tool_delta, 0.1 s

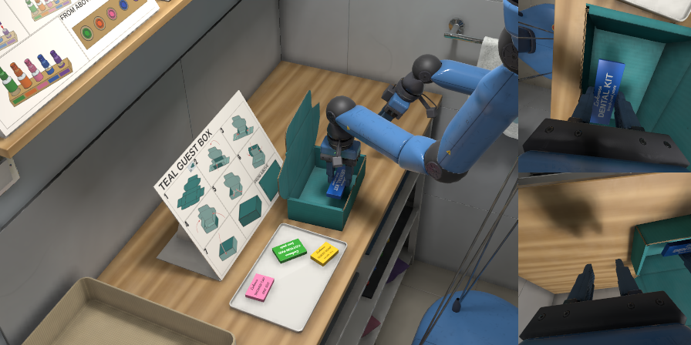R 273 1179 1540, -46 87 18, -36 0 -93, 40. L 145 1232 1367, 0 100 0, -93 0 36, 38. Base. Camera 1309, -4 66 75, 100 6 0

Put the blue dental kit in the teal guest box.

R500500500 L500501533500500500490 B500500500
